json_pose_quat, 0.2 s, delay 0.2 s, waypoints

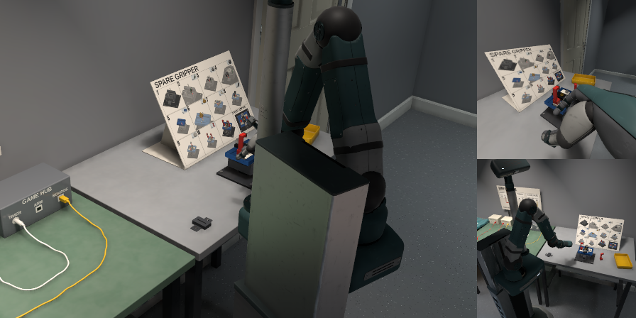R 117 495 164, -42 53 -74, 80 60 -2, 22, tips 15 21 125, 16 73 126, 6 43 74. Base. Camera -835 -754 1017, 52 70 -49, 82 -57 6
{"arm": {"position": [0.117, 0.495, 0.164], "rotation": [0.326, -0.422, -0.832, -0.151], "gripper": 0.022, "thumb": [0.015, 0.021, 0.125], "index": [0.016, 0.073, 0.126], "middle": [0.006, 0.043, 0.074]}, "base": [0.000, 0.000, 0.000]}

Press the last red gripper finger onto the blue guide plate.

{"arm": {"position": [0.118, 0.495, 0.164], "rotation": [0.323, -0.429, -0.829, -0.154], "gripper": 0.023, "index": [0.015, 0.073, 0.126]}, "base": [0.117, 0.000, -0.003]}
